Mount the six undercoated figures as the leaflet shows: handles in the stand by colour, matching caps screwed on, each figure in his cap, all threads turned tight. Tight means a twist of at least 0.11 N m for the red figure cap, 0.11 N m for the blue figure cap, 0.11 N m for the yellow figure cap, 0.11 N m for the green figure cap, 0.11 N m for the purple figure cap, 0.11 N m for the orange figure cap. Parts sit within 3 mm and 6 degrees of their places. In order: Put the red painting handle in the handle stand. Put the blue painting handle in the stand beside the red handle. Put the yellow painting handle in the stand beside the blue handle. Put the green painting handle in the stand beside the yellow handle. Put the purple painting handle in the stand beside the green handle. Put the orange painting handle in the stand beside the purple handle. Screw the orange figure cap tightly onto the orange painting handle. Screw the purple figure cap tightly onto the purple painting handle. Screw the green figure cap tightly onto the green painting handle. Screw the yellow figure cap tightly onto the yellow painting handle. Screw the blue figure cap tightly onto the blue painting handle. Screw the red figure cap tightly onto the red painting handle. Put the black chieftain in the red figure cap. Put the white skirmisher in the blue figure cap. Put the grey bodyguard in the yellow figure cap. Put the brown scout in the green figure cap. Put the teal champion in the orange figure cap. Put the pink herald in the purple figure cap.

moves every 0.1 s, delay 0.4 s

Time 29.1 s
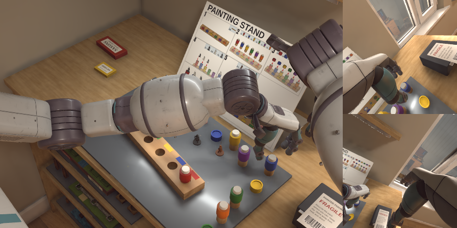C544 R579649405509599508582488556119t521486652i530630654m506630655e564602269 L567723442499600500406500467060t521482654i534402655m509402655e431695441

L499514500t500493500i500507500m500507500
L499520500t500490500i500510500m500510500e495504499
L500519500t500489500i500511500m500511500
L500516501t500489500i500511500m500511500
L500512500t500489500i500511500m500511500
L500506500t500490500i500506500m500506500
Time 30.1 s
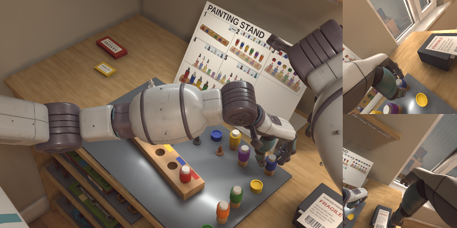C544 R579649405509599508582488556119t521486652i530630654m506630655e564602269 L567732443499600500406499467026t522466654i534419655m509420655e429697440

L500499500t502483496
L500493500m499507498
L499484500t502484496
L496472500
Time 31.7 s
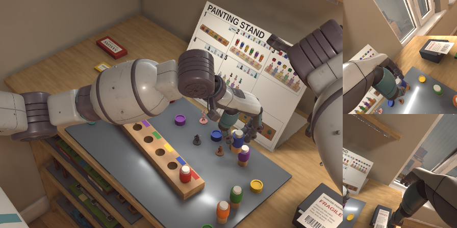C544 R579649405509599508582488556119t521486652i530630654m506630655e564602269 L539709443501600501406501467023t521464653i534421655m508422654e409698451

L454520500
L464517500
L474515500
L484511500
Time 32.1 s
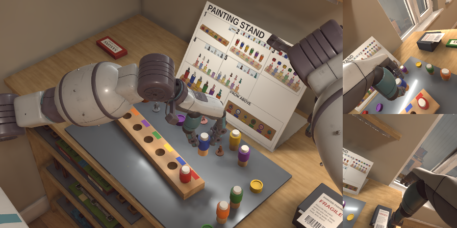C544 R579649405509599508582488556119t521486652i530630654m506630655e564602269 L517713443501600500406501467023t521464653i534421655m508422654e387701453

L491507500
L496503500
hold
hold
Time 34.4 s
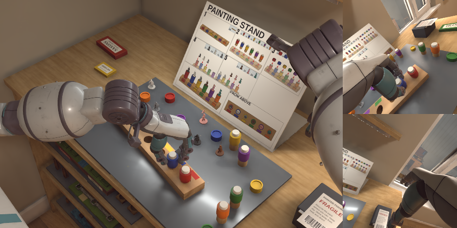C544 R579649405509599508582488556119t521486652i530630654m506630655e564602269 L500731444502600500406502467023t521464653i534421655m508421654e363703449

Lt500501500i500499500m500499500
L500499500
Li500499500m500499500
L500498500t500501500i500499500m500499500
L500492500t500503500i500497500m500497500
L500484500t500507500i499492500m500492500
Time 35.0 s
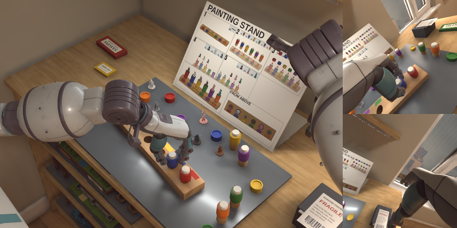C544 R579649405509599508582488556119t521486652i530630654m506630655e564602269 L500731444502600500406502467025t521466653i534420655m508421654e362703448

L500475500t501509500i500490500m500490500e507492511
L501470501500499501500t501510500i500490500m500489500
L507471504500496501500t500510500i500490500m500490500
L515477507499492501500
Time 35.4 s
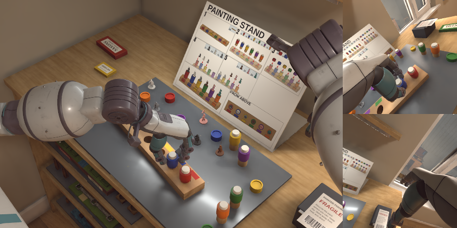C544 R579649405509599508582488556119t521486652i530630654m506630655e564602269 L500729443502600500406502467029t521468653i534418655m508419655e363703449

L527486513499485501500t500503500
L538491518500479501500
L545497521500476501500
L548501523501474501500
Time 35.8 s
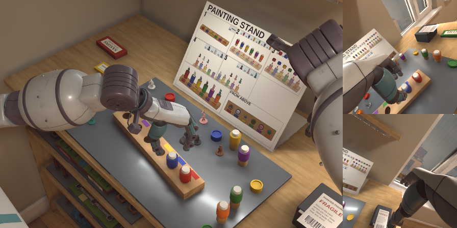C544 R579649405509599508582488556119t521486652i530630654m506630655e564602269 L500720444502600500406502466050t521477653i534407655m509407655e367700453

L547506523501474501500
L547509523502474500500
L545512522502475500500e554497484
L542513520502476500500e551494485
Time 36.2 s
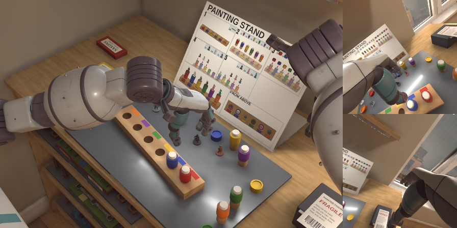C544 R579649405509599508582488556119t521486652i530630654m506630655e564602269 L514714451500600499418499442060t521482653i533402655m509402655e386704449

L534513517502481500500
L525513512502486499500
L515511508501491499500
L508507505501495499500
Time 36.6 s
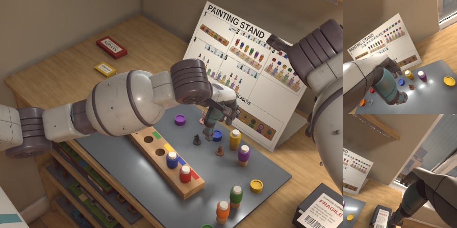C544 R579649405509599508582488556119t521486652i530630654m506630655e564602269 L533717460499600498444498417060t521482653i533402655m509402655e410704442

L504503503
hold
L500501500
hold
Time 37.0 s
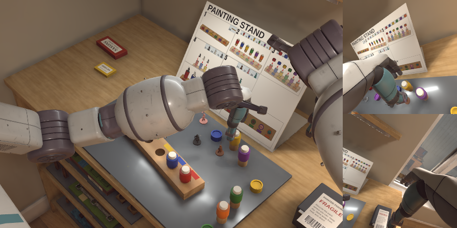C544 R579649405509599508582488556119t521486652i530630654m506630655e564602269 L544722465499600499463499407060t521482653i533402655m509402655e424702437

hold
hold
hold
L500507500t500495500i500504500m501504500
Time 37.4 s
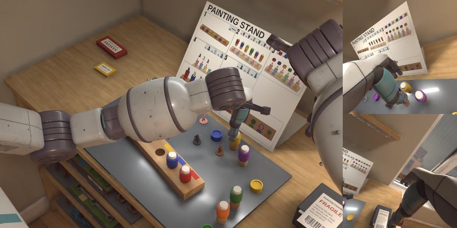C544 R579649405509599508582488556119t521486652i530630654m506630655e564602269 L545723466500600500465500406060t521482653i533402655m509402655e425702437

L500514500t500492500i500507500m501507500
L500519500t500489500i500510500m500510500
L500518500t500489500i500511500m500510500
L500516500t500490500i500511500m500511500
L500512499t500491500i500511500m500511500
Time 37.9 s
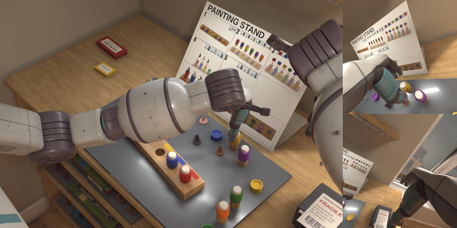C544 R579649405509599508582488556119t521486652i530630654m506630655e564602269 L545725466500600500465500406055t521480653i533404655m509404655e424702437

L500505500t500491500i500506500m500506500
L500502500t500501499i500502499m500501499
Lt501495498i499504498m500503498
Lt501489497i499507498m499506498
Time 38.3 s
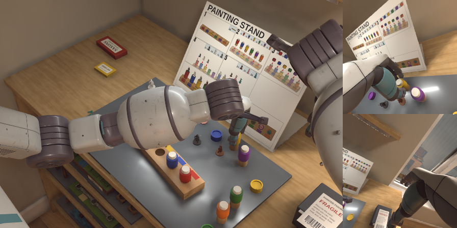C544 R579649405509599508582488556119t521486652i530630654m506630655e564602269 L545732466500600500465500406028t521467653i534418655m509418655e423704435

Lt502484496i499508498m499507498
L500499500
L500493500t501484496i499509498m500507497
L500484500
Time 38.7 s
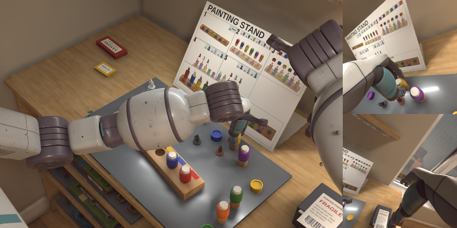C544 R579649405509599508582488556119t521486652i530630654m506630655e564602269 L545733466500600500465500406025t521466653i534421654m509421654e423705434

L500472500e506491508
L498465500e506489510
L491465499e501492509
L481470496e493499507
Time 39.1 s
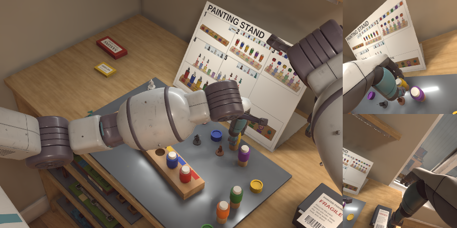C544 R579649405509599508582488556119t521486652i530630654m506630655e564602269 L545731466500600500465500406023t521465653i534421655m509422654e423705435

L466479493e479506507
L454486491e467510506
L447494490e458513504
L445500489e455513502
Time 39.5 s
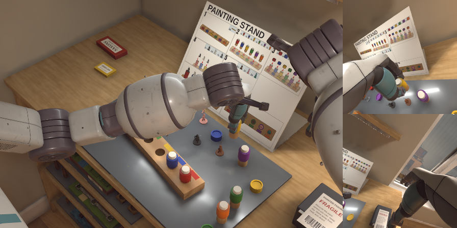C544 R579649405509599508582488556119t521486652i530630654m506630655e564602269 L543718465500600500465500406023t521465653i534422655m509422654e424701438

L445507489e452513500
L446510489e450511498
L448512490e450509497
L451514490e451508496
